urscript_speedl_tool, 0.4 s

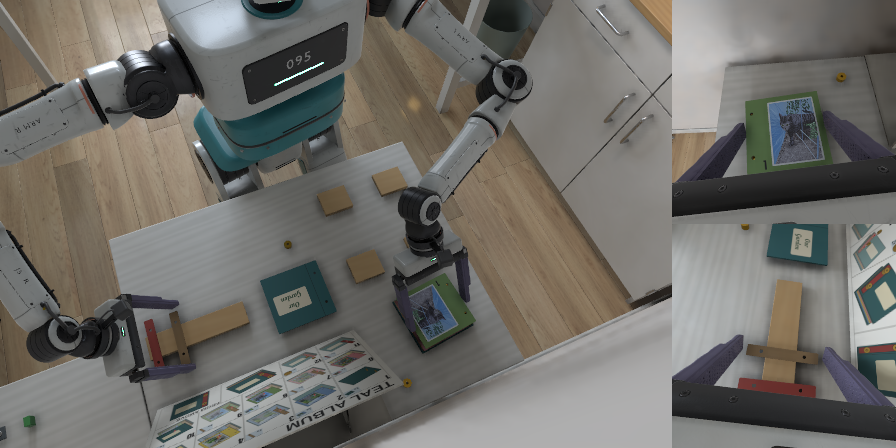R -291 996 211, 51 84 20, 37 0 -93, 128. L 242 975 265, 27 82 -51, -88 0 -47, 124. Base. Camera 1024, 3 90 43, 100 -3 0

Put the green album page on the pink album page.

speedl(in_tool([0.000, 0.000, 0.000, 0.00, 0.00, 0.00]), a=5) # right
rq_move(0) # right
speedl(in_tool([-0.014, -0.001, 0.017, 0.00, 0.00, 0.00]), a=5) # left
rq_move(28) # left
set_base([0.000, 0.000, 0.000])
